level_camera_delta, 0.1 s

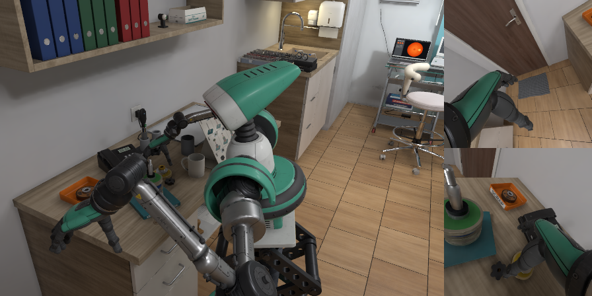R -265 803 1395, 1 99 -14, -100 1 1, 96, tips 15 -12 123, 24 105 124, 7 106 125, -10 40 66, -21 39 60. L -263 541 587, 0 100 0, 99 0 -15, 96, tips 15 12 123, 21 -106 124, 4 -106 125, -13 -107 122, -28 -104 102. Base. Camera 914, 1 46 89, 100 -3 0

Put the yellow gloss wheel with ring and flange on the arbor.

R504517544508509500499t500500500i500500500m500500500r500500500l500500500 L500500500
